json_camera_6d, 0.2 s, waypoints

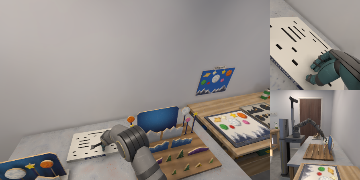R -211 385 819, -12 92 38, -28 -40 87, 18, tips 13 24 105, 17 55 105, 2 56 106. Base. Head -15 31. Camera 787, 0 -86 -51
{"arm": {"position": [-0.211, 0.385, 0.819], "rotation": [-0.951, -0.001, -0.308, -0.282, -0.395, 0.874], "gripper": 0.018, "thumb": [0.013, 0.024, 0.105], "index": [0.017, 0.055, 0.105], "middle": [0.002, 0.056, 0.106]}, "base": [0.000, 0.000, 0.000], "head": [-0.257, 0.534]}

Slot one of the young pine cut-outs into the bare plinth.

{"arm": {"position": [-0.197, 0.395, 0.819], "rotation": [-0.960, 0.002, -0.281, -0.262, -0.371, 0.891], "gripper": 0.003, "thumb": [0.013, 0.025, 0.104], "index": [0.017, 0.055, 0.105], "middle": [0.004, 0.035, 0.097]}, "base": [0.000, 0.000, 0.000], "head": [-0.257, 0.534]}
